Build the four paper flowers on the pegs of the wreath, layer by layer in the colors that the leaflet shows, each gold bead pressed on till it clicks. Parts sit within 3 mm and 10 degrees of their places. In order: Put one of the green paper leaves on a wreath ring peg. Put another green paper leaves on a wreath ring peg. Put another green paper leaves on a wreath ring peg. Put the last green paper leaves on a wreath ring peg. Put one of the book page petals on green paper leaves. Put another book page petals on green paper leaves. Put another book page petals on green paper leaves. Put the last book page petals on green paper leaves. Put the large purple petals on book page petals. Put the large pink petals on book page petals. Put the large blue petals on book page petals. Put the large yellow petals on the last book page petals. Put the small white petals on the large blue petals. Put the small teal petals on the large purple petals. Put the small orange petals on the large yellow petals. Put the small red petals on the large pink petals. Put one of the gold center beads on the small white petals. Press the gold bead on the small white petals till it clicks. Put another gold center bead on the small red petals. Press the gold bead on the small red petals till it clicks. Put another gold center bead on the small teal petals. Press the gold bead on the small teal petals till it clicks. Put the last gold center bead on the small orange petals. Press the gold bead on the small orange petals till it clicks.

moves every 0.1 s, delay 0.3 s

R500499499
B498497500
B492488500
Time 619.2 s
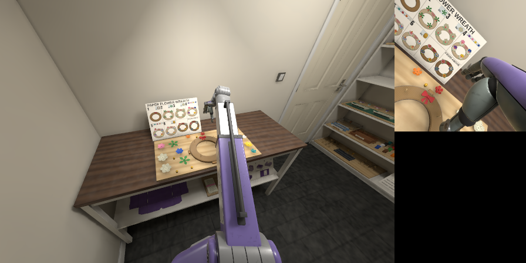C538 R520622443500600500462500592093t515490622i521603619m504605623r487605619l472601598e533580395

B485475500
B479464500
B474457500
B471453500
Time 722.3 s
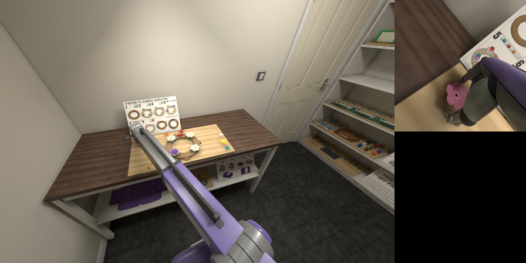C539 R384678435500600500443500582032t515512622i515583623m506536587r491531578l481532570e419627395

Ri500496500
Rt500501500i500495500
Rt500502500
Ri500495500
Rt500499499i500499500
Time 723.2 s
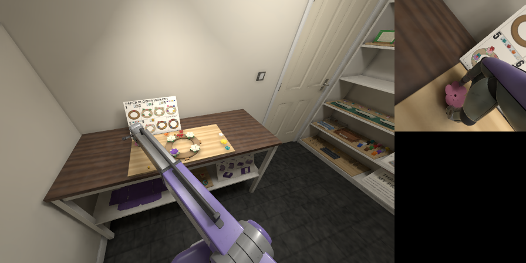C539 R384678435500600500443500582024t515516622i516575623m506536586r491531578l481532570e419627395

Rr500499498
hold
R502497500l501500500
R502492500
R504485500500499500500
R509478500500497500500
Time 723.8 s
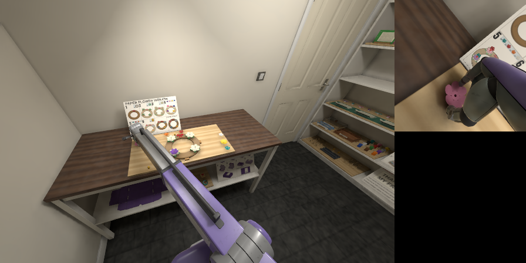C539 R384678435500600500443500582023t515517622i516574623m506535584r491531575l482532568e419627395

R518475501500494500500
R532476504500490500500
R544481506500486500500
R549485506500484501500
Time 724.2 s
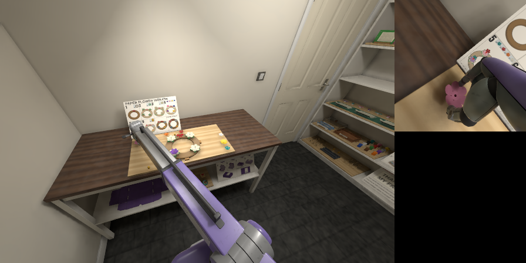C539 R386672435500600500440500580023t515517622i516574623m506535584r491530575l482532568e423621396

R550485506500484501500
R550485506499484500500
R551485506499484500500
R550485506499484500500
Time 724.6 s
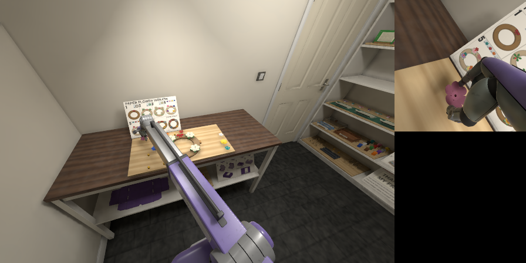C539 R403665438500600501426499567023t515517622i516574623m506535584r491530575l482532568e443615401

R550485506500484500500
R550486506500484499500
R548487506499484499500
R542488505499486500500
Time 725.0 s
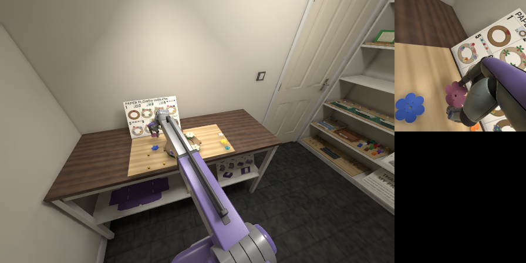C539 R423659440499600500413499549023t515517622i516574623m506535584r491530575l482532568e463611408

R535489504499489500500
R525492503500492500500
R516495502500495500500
hold
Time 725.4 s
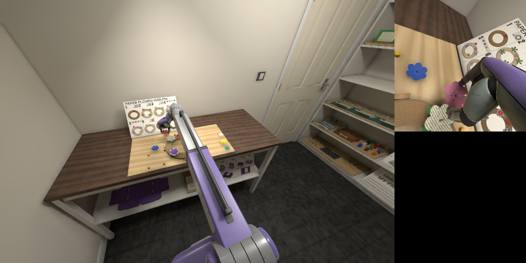C539 R441654442499600500404499529023t515517622i516574623m506535584r491530575l482532568e478607414

R503498500
R501499499
hold
hold
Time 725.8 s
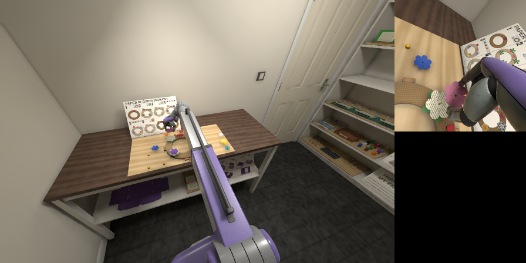C539 R446653443499600500403499523023t515517622i516574623m506535584r491530575l482532568e482606416

hold
R501506499499500500500
R501514500
R502524500499500501500
R502527500
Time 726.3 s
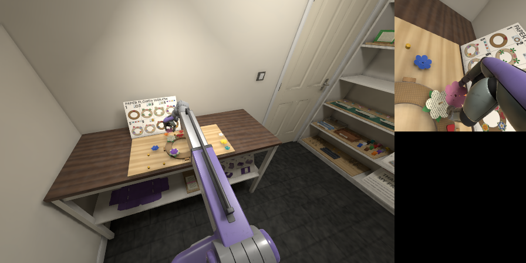C539 R446654443500600500403500524023t515517622i516574623m506535584r491530575l482532568e482606416

R501521499
R501511499
R501505499
R501504499
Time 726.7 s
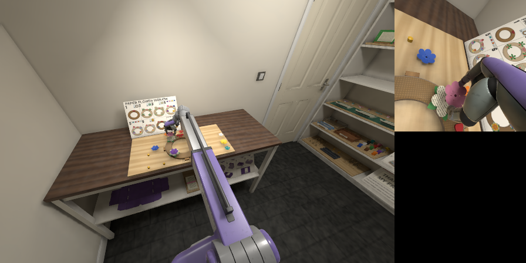C539 R447664443499600499403499524023t515517622i516574623m506535584r491530575l482532568e483615417

R501503499
R501503499
hold
hold
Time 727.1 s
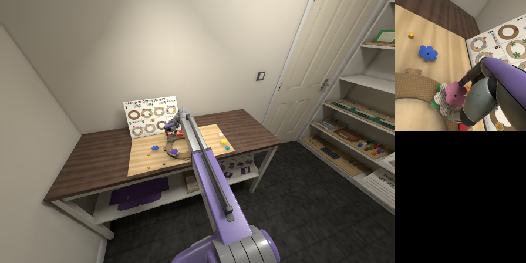C539 R447666443499600499403499524023t515517622i516574623m506535584r491530575l482532568e483617417

hold
R501502499t500501500i500499500
R501505499t501500500i500499500r500500501l500500501
R501505500t500499500i500501500r500500501l500500501
R500503500t500499500r500500499l501500500
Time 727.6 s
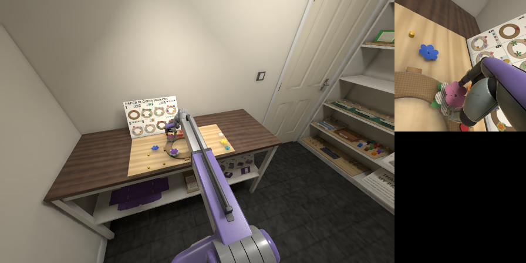C539 R447667443499600499403499524023t515517622i516574623m506535584r491530575l482532568e483618417

Rt500499500i500502500r500500499l500500499
R501500499t500498500
Rt500495500i500505500l500500501
R501499499t500493500i500509499m500501502r500500501
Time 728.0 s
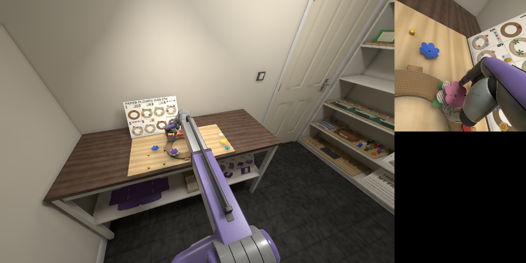C539 R447669443499600499403499524024t515516622i516575623m506535584r491530576l482532568e482620417

Rr500501502l501501502
Rt499498500i499504500m500501502l501501502
R501498499t499501500
R501493499t500502500m500500501
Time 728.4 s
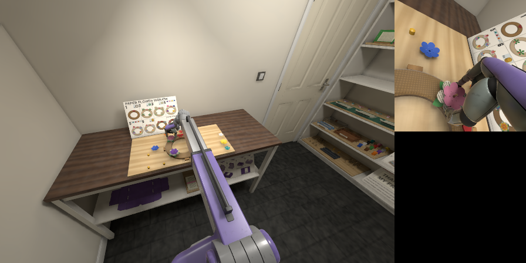C539 R447669443499600499403499524033t516510622i516582623m506535585r491530576l481532568e483620417

R499488498t500502500i500499500l500500501
R493483493500502500500
R485483487500503500500
R475491479500504500500
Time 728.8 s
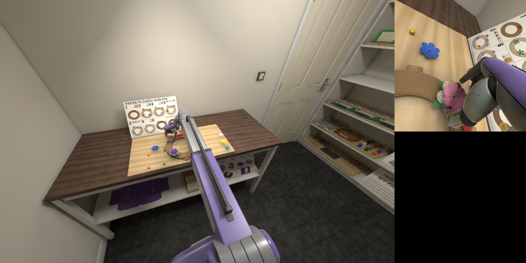C539 R447668443499600499403499524035t515510622i515584623m506536586r491532578l482532570e482618416

R467502473501505500500
R463510469501505500500
R463513469501505500500
R468513474500505499500
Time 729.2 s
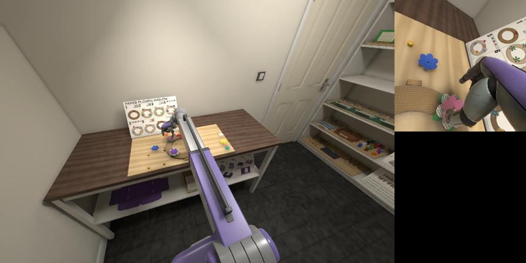C539 R439663437499600499404499528034t515511622i515584623m506536586r491532578l482532570e474616408

R474511478500504500500
R482507484500503500500
R488504489
R494502494
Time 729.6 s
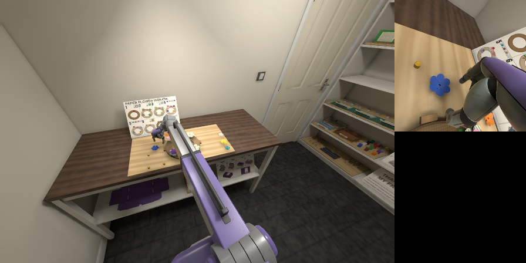C539 R424669426500600500406500535034t515511622i515584623m506536586r491532578l482532570e462620396

hold
hold
hold
R501504500
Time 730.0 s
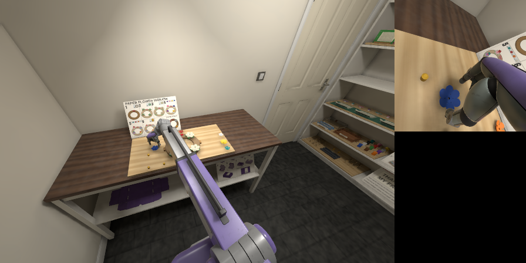C539 R419671422500600500407500537034t515511622i515584623m506536586r491532578l482532570e459621393

R501510500
R501513500
R501512500
R501509500
R501506500
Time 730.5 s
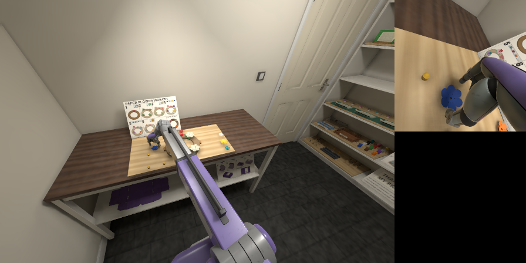C539 R419674422500600499407500537034t515511622i515584623m506536586r491532578l482532570e459625394

R501503499
hold
hold
hold
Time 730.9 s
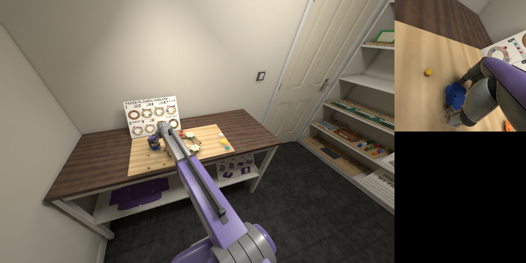C539 R419678422500600499407500537034t515511622i515584623m506536586r491532578l482532570e459627394

Rt500502500i500495500
Rt500503500i500493500
Rt500503500
Rt500503500i500494500
Rt500503500i500494500
Rt500503500
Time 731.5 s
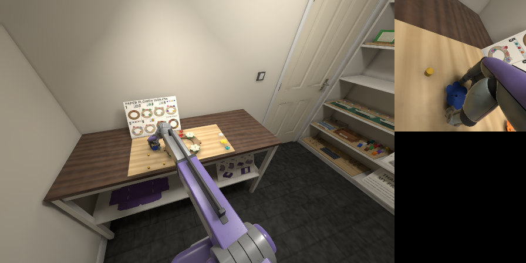C539 R419678422500600500407500537029t515513622i515579623m506536586r491532578l482532570e459627394

Rt500503500i499496500
Rt501500500i500499500
Rm500500498r500499498l501500499
hold
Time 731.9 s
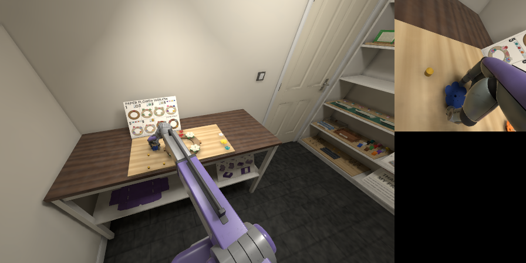C539 R419678422500600500407500537024t515515622i515574623m506536586r491532578l482532570e459627394

Rt500504500i500497500m500499498r500499497l501500498
Rm500499498
hold
R502498500
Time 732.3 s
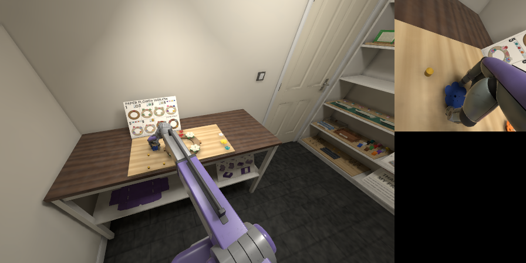C539 R419678422500600500407500537024t515515622i515573623m506536585r491531576l482532569e459627394

R502493500t499502499
R503486501501501500500
R509477503501503500500
R518472508500505500500
